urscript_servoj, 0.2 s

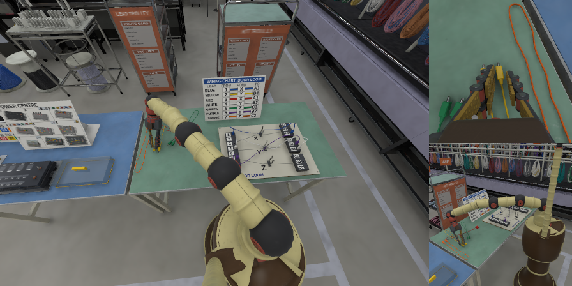R joints -26 79 5 27 26 92 -134, 654 445 29, -51 23 -83, 41 91 0, 22. Torso joints 277. Base. Head -13 57. Camera 49 182 894, 52 -12 -84, -22 -98 1
servoj([-0.4616, 1.3729, 0.0953, 0.4650, 0.4491, 1.6014, -2.3392])
rq_move(213)
set_torso([0.277])
set_base([0.000, 0.000, 0.0000])
set_head([-0.2190, 0.9986])

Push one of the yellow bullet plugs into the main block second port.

servoj([-0.4595, 1.3593, 0.1079, 0.4787, 0.4528, 1.5888, -2.3448])
rq_move(255)
set_base([0.000, 0.000, 0.0001])
